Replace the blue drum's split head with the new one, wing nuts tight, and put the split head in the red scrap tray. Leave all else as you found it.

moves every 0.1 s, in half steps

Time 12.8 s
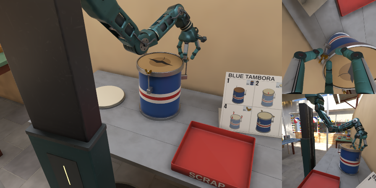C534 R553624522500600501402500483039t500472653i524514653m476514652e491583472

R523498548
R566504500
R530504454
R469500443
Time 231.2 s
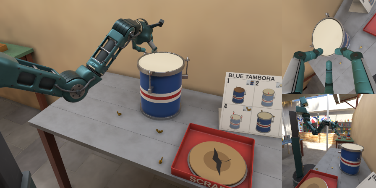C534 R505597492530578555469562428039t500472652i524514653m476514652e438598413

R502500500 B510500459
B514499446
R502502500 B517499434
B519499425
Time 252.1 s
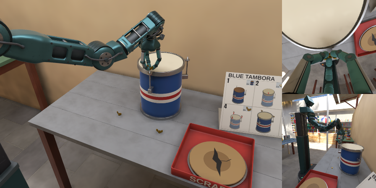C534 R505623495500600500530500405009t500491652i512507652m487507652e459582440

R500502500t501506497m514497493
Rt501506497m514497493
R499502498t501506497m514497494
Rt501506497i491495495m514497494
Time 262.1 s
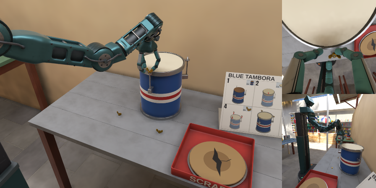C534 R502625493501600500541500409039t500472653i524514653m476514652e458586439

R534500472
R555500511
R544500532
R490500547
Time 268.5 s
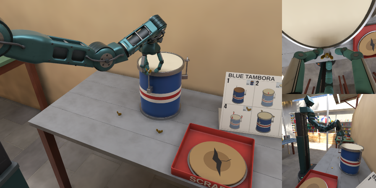C534 R505626493500600500541500409039t500473653i524514653m476514652e460583439

hold
R499498498
R500496500
R501482502
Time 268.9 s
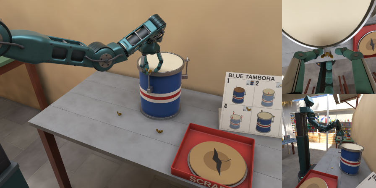C534 R505626493500600500541500409039t500473653i524514653m476514652e460583439

R498464497500502503500
R488446484500506507500
R474450465501512514500
R457488442503518518500m501499500
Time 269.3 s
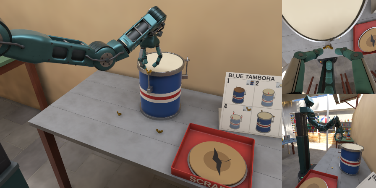C534 R503617491497600501538502408039t500473653i524514653m476514652e461583438

R445534431507518517500t500501500i499499500m501500500
R437566437510508510500t500504499i494497498m505497499
R436580450510498500500t500501500i499499500m501500500
R439588461508492494500
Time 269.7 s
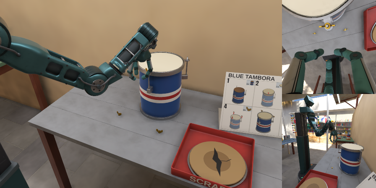C534 R490627477489599508530511405033t500475652i521512652m479512652e451604426

R442592468505486489500i501501501
R448596476499478486500
R455598483493470483500
R465590489488468484500
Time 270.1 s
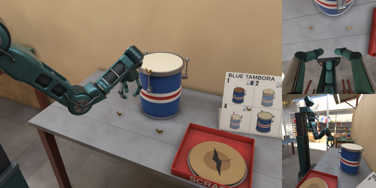C534 R480645471497600509542509410035t500474652i522513653m478513652e436617419

R472580493487468485500t500501500m501500500
R482560496489474488500
R488538497490480493500
R494516499
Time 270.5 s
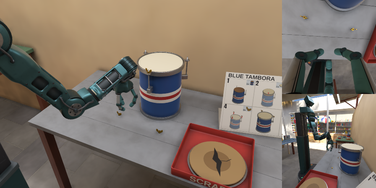C534 R475660470506600500561497421034t500475652i522513653m478513652e430620419

R500504500
hold
hold
B502500501
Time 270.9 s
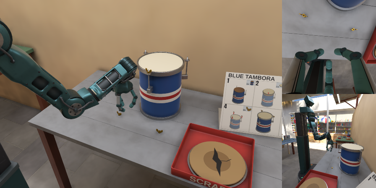C534 R474662470507600499563495422034t500475652i522513653m478513652e430620419

B509500507
B522500517
B537501528
R500506510 B549502536
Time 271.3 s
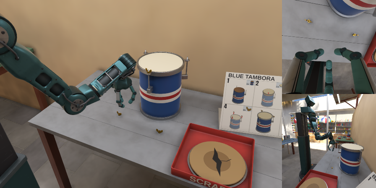C534 R473661480507600500566495425034t500475652i522513653m478513652e431620429

B556502542
B561502544
B562503545
B559503544
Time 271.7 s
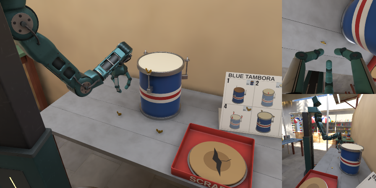C534 R465662516507600500575495434034t500475652i522513653m478513652e430620458

B553502539
R499498498 B545501531
B532501523
B518501514
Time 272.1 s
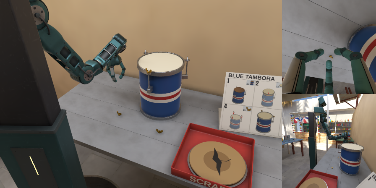C534 R457662540507600500581494442034t500475652i522513653m478513652e427620480

R501494491
hold
hold
hold
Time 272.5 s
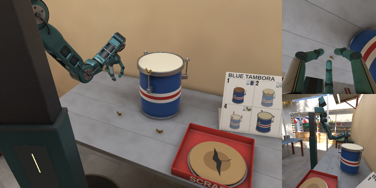C534 R455661542507600501582495443034t500475652i522513653m478513652e427620482

R500504504
hold
hold
hold
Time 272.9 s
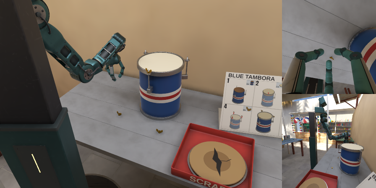C534 R455662543507600500582495443034t500475652i522513653m478513652e427620482

R507512485501506502500 B500500500
R513530472501514502500
R520550455501524504500
R523560440501530504500
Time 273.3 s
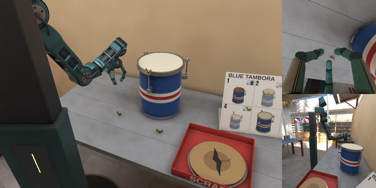C534 R457666539506600500578496437034t500475652i522513653m478513652e426623477

R521564430501534504500
R518564427501534504500
R512564428501534504500
R507562427499534503500
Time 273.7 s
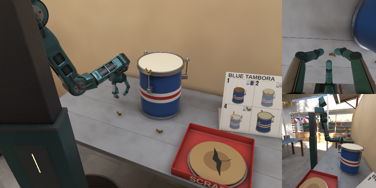C534 R462681522501600501557500418034t500475652i522513653m478513652e420627465

R503554433499532503500
R500546441501528502500
R496534455500520500500
R497524469498514501500
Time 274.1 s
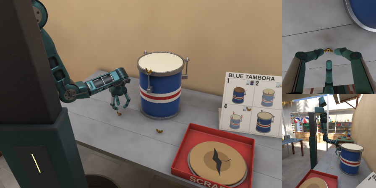C534 R462692509500600500539501408034t500475652i522513653m478513652e413630457

R499512485
hold
R500500500499500498500
hold
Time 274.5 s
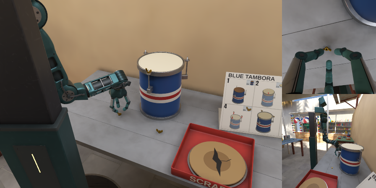C534 R461693508500600500537500407034t500475652i522513653m478513652e412630456

hold
hold
hold
hold
R495514504500496500500
